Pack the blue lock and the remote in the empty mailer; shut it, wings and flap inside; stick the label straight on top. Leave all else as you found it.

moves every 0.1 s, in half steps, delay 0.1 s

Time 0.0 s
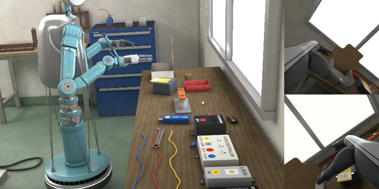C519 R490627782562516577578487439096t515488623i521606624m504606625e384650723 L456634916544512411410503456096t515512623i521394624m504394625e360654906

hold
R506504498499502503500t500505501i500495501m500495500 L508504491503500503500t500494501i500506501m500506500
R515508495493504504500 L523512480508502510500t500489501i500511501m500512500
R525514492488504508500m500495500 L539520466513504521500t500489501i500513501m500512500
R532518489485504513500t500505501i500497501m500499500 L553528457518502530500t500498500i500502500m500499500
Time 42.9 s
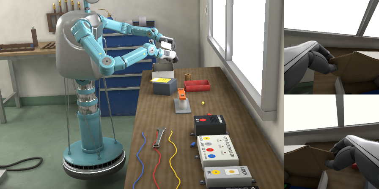C519 R536643819521564574597495477009t516533624i521557625m504557625e438630757 L540643897513563424401505488002t516463625i522448626m504444626e452610975

R494502502502510499500t500504500i500495500m500499500 L493502498500490500500t500497499i499502499m500501499
R491502503502520499500t499504501i500495500 L491502497500482500500t500492497i499505498m500501498
R487502504500528500500t499504500 L486502496498472501500t501488496i499508497m500502498
R487502504500534500500t500501499i500498499m500498499 L484502497498466501500t501488496m500504498
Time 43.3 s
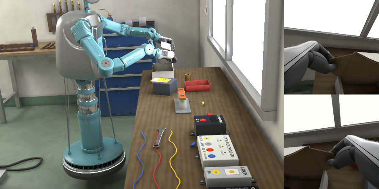C519 R535643819529563572594495467002t515537625i521552626m504556626e436633759 L539643897520563425403505478000t515462624i521449625m504445625e450613975

R485502505503538501500t501504498i500496498m500495498 L484502497497464499500i499508497
R484502508503538501500t502509497i499494497m501494497 L485502494500462500500
R482502510500538500500t502512496i499493497m501494497 L482502491500462500500t502489496e497538472
R481502513500538500500 L480502490501462502500
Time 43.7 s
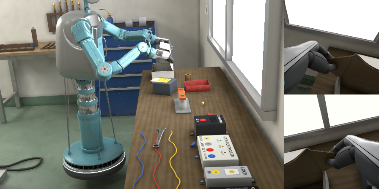C519 R532644820547563562582496443000t515538624i521551625m504555626e432642767 L536643897540563433412505452000t514461624i521449625m504444626e446623971

R480500517499538503500m500493497 L479502486501462502500
R482500521499536504500t503510497e506522561 L479502482501464504500
R481500525499536504500e510516562 L477502476501464504500t504490497m501507496
R481502532499534504500e514512567 L478502471501466504500
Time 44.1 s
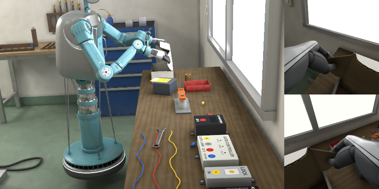C519 R529644822561564547563497422000t514539624i521551625m504556626e431648779 L533643895556564447429504430000t514460624i521448626m504443626e447631963

R482502540499532504500e523504562 L477502463502468506500
R485502545497528505500e530496551 L480504458502472506500t502491497i500510496m500505498
R489504544499522503500i499491497m500497499e521496546 L481506456501478502500
R489510542499516496500e505502540 L482510458501484497500i499510496m500501500
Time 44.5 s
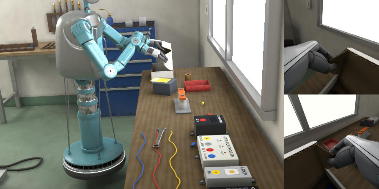C519 R525644828569566531543497410000t517539624i521553626m504552624e435649791 L528643889565565462447503415000t516461624i521447626m505448624e452636949

R481520532498508488500 L479520467501490489500
R475528521498502482500t499510496m500501500 L474528479500496481500
R472538516498500475500 L470538487500502475500
R470544512499498471500 L470546491499504471500t498491497m500501500
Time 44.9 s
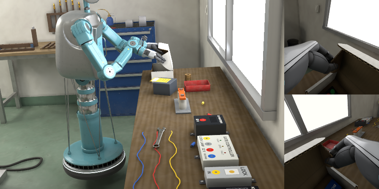C519 R521646832578557524535492407000t518539624i521556627m504552624e432651796 L524646885576557468456508411000t518461624i521444627m505448624e450640942

R473550509499496471500t497508497m500498499 L472550492499504471500e464520518
R477552508497494472500 L477552493501504472500
R483548506496494476500 L482548496501506477500
R489540504496492482500 L489540497501508483500
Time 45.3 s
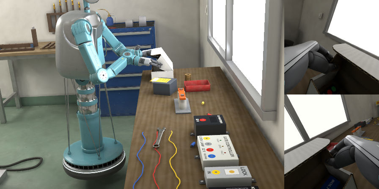C519 R515654833589538524532483407000t517539624i521556627m504551624e421655791 L518654885587538467459517411000t517461624i521444627m505448624e442645945

R494528500497492491500 L494526500501508491500
R497518499 L499516503503506497500
R500510500
R503508501499496503500 L501508497
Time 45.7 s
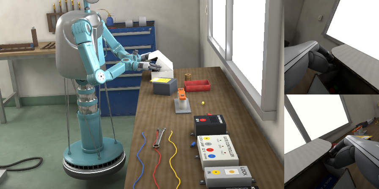C519 R514658832591531526533479408000t517539624i521556627m504551624e417656788 L517658887589531465458521412000t517461624i521445627m505448624e438646947

Lt498491497i499513495m500501499
L503506495501504504500
hold
hold
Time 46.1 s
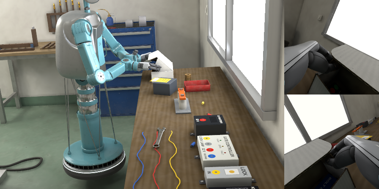C519 R514658832591531526534479408000t516539624i521555627m504551624e417656787 L517658887588531465458521412000t516461624i520445626m505448624e438646948

Rt499504499i500493498 Lt499486495i499518493m500502499
Rt499500500i500499500m500499500 Lt499485494i499519492
R501506504t500499500i500501500m500501500
Rt500499500i499501500m500502500 Li502519492
Rt500498500i500502500m500503500
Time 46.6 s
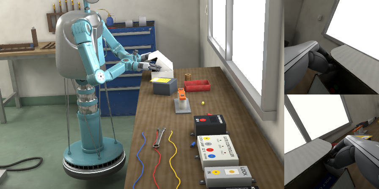C519 R514658832591532527534479408002t516537624i521557627m504551624e417656787 L517658887588531465457521412000t515461624i516446626m505449624e438646948

Rt500497500i500502499m500503500 Li501517493
Rt499491500i500512499m500510501 Lt496485494i497515493
Rt499490500i500513497m500513501
Rt499493500i500511497m500511501 Li499517493
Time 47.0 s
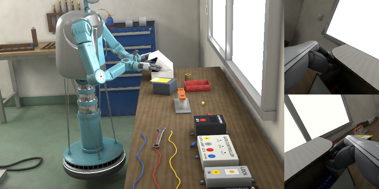C519 R514659832591532527535479409011t516533624i521562627m504556624e417656787 L517658887588532465457520412000t517461624i520446626m505450623e438646948

Ri500502499
Ri500497500 L499504498
Ri500496501 Lt496486495i500518492m500502499
hold
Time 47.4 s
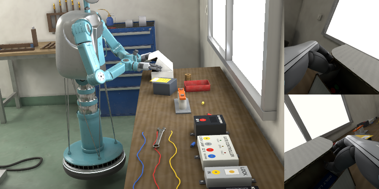C519 R514659832591533527535479409027t515527624i521570625m504567625e417656787 L517658886588532464457521412000t517461624i519446626m505449623e438646948

hold
R497500499i500499500
hold
R489500497
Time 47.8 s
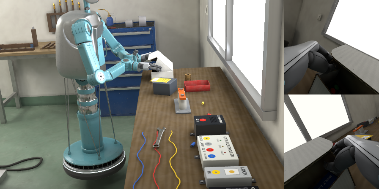C519 R514659832591533527535479409026t515526624i521568625m504567625e417656787 L517658886588531464457521412000t516461624i519446626m505450623e438646948

R476500497
R458500495
R444498491
R443492487498496501500t500494500i500506500m500506500 Lt496485494
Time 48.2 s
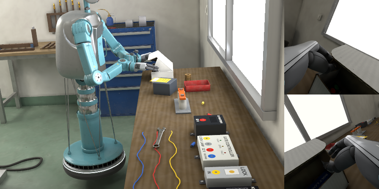C519 R507658831591533527535479409026t515526624i521567625m504567625e413656785 L517658886588531464457521412000t516461624i519447626m505450623e438646948

R454482482497492505500t500488500i500512500m500512500
R470468474496484508500t500484500i500516500m500516500
R487456473496478512500t500484500i500515500m500516500
R499446477492472515500e518466429
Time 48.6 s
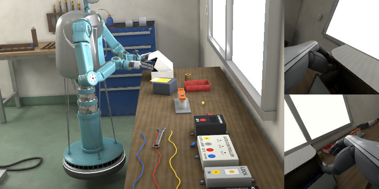C519 R498653827586537534544479413053t515513624i521581625m504581625e405655776 L517658886588531464457521412000t516461624i519446626m504450623e438646948

R506442487493468517500e534460432
R511444501493466517500e545460445 Lt495485494
R515446514491468518500e556462460
R519452525491468518500
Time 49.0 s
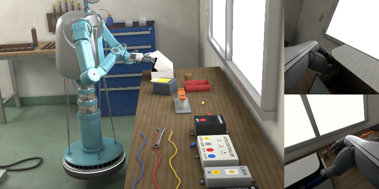C519 R499642826571550550565481427068t515505624i521588625m504588625e411647762 L517658886588531464457521412000t515461624i519446626m504450623e438646948

R521458537491466518500
R523464545491466518500
R526470553494466519500
R526476559494468519500
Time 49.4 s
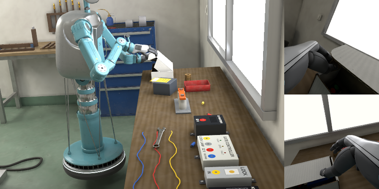C519 R503634835550562561583486446068t515505624i521588625m504589625e426640760 L517658886588531464457521412000t515461624i519446626m504450623e438646948

R526484561492468520500e575466524
R525492563491466518500
R525500563493466517500
R523508562493468517500 Lt497493498i501509497m500501500
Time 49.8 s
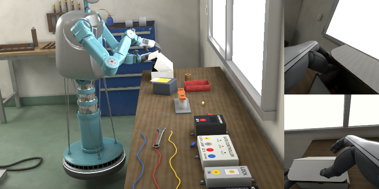C519 R507631849525571566595496469068t515505624i521588625m504589625e442633765 L517658886588531464457521412000t515461624i519446626m504450623e438646948

R519514557493470517500 Lt500501500i500501500m500501500
R516520547494474515500 Li500499500m500499500
R516526535496480512500 Lt500501500i499499500m500498500
R513532521496486508500 L499504498t499502500i499498500m500497500
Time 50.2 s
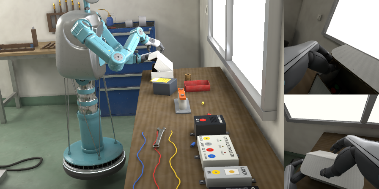C519 R511635860502576565599507489068t515505624i521588625m504589625e451629773 L517658886588532464457521412002t516463624i519444626m504449623e438646948

R511532509 Lt499503500i499498499m500497500
R508528504501498502500m500499500 L494500500t500508500i500487500m500490501
R504522501 L486500503t500509500i501486498m500487501
R502514499 L473500509i503490499m500489501
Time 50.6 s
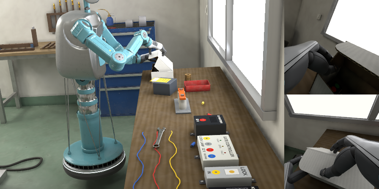C519 R513640862497576565599509494069t515505624i521588625m504590625e452629775 L516658886587532464456521413014t515468624i518436626m504441624e438646948

Rm500498500 L456500513i503498499m500494501e482502521
R500506500 L446498516500502500500t500503500i502500500m500496501e478500528
Rm499497500 L450492521499502503500t500508500i501495501m500492501e477496533
Rt499502500 L467484528495504510500t500512500i500490500m500488500
